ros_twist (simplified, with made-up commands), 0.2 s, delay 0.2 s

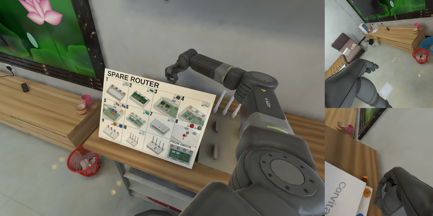R 588 -553 77, 0 -17 -98, 100 0 0, 0, tips 17 40 106, 19 51 108, 7 44 68, -10 41 61, -21 40 55. L 297 418 327, 0 0 -100, -98 -17 0, 96, tips 15 12 123, 21 -106 124, 4 -106 125, -13 -107 122, -28 -104 102. Base. Head -39 40. Camera 111 -54 531, 52 -48 -71, -63 -77 7

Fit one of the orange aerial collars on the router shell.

right_twist: {linear: {x: -0.131, y: -0.113, z: 0.001}, angular: {x: 0.00, y: 0.00, z: -0.17}}
right_gripper: {position: 0.000}
right_thumb: {thumb_x: 0.000, thumb_y: 0.000, thumb_z: 0.000}
right_index: {index_x: 0.000, index_y: 0.000, index_z: 0.000}
right_middle: {middle_x: 0.000, middle_y: 0.000, middle_z: 0.000}
right_ring: {ring_x: 0.000, ring_y: 0.000, ring_z: 0.000}
right_little: {little_x: 0.000, little_y: 0.000, little_z: 0.000}
left_twist: {linear: {x: -0.001, y: 0.000, z: 0.000}, angular: {x: 0.00, y: 0.00, z: 0.00}}
left_gripper: {position: 0.096}
left_thumb: {thumb_x: 0.000, thumb_y: 0.000, thumb_z: 0.000}
left_index: {index_x: 0.000, index_y: 0.000, index_z: 0.000}
left_middle: {middle_x: 0.000, middle_y: 0.000, middle_z: 0.000}
left_ring: {ring_x: 0.000, ring_y: 0.000, ring_z: 0.000}
left_little: {little_x: 0.000, little_y: 0.000, little_z: 0.000}
cmd_vel: {linear: {x: 0.032, y: 0.022}, angular: {z: 0.17}}
head: {pan: 0.00, tilt: 0.00}
